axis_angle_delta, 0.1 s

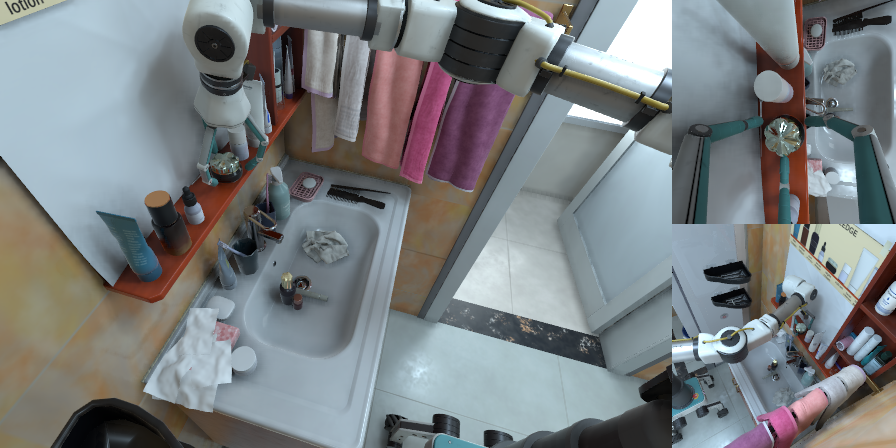R 780 -261 446, 24 -17 -96, -79 53 -29, 73, tips 0 -43 200, 37 21 200, -37 22 199. Base. Camera 453 211 895, 13 -65 -75, -96 -27 6

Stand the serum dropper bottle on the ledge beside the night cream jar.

position: -0.8 0.5 3.3; gripper: 7.3; thumb: 0.0 0.0 0.0; index: 0.0 0.1 0.0; middle: 0.0 0.0 0.0
